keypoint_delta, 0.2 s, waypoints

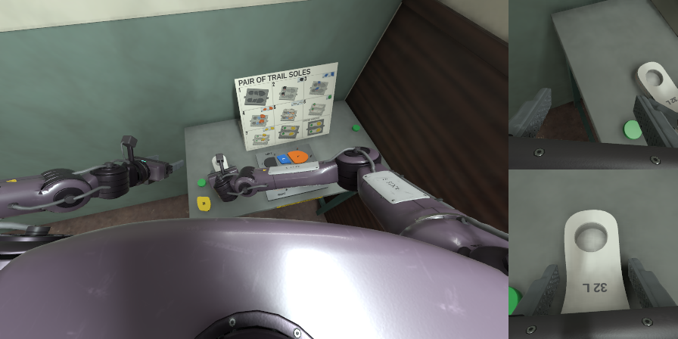R -136 647 324, -25 71 66, 94 1 35, 72. L -302 517 295, 16 72 68, 98 -1 -22, 86. Base. Camera 1532, 0 89 45, 100 0 0

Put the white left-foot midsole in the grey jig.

R500499500518501507482501494 B500500500
